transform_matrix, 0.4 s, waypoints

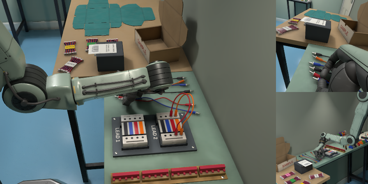R 442 196 5, -41 7 -91, 18 98 0, 0, tips 22 44 129, 25 66 130, 8 54 76, -14 51 68. Base. Camera 416 -525 633, 8 77 -64, 100 -9 1
matrix: -0.893 0.184 -0.411 0.442 0.168 0.983 0.074 0.196 0.418 -0.003 -0.908 0.005; gripper: 0.000; thumb: 0.022 0.044 0.129; index: 0.025 0.066 0.130; middle: 0.008 0.054 0.076; ring: -0.014 0.051 0.068
base: 0.000 0.000 0.000

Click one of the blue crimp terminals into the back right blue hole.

matrix: -0.893 0.184 -0.411 0.442 0.168 0.983 0.075 0.196 0.418 -0.002 -0.908 0.029; thumb: 0.023 0.049 0.126; index: 0.026 0.062 0.128
